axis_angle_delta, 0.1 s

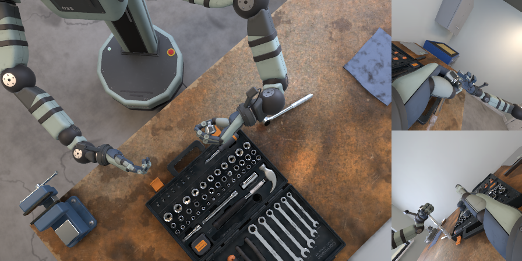R 544 219 161, -55 79 25, 82 57 1, 0, tips 54 80 67, 19 68 88, 4 71 93, -11 66 89. L 479 378 247, -11 -99 -13, -99 11 3, 0, tips 12 -39 102, 17 -45 104, 3 -45 104, -10 -43 101. Camera 568 378 984, -11 -1 -99, -6 100 0

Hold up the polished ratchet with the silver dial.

right position: -1.7 1.5 -0.1; rotation: 0.94 0.31 0.12 4.1; thumb: 0.0 0.1 -0.1; index: 0.0 0.1 0.1; middle: 0.0 0.0 0.0; ring: 0.0 0.0 0.0
left position: 0.5 -5.1 0.0; rotation: -0.30 -0.08 -0.95 6.8; thumb: 0.3 -0.9 -0.4; index: 0.0 0.7 -0.3; middle: 0.0 0.2 -0.1; ring: 0.0 0.0 0.0
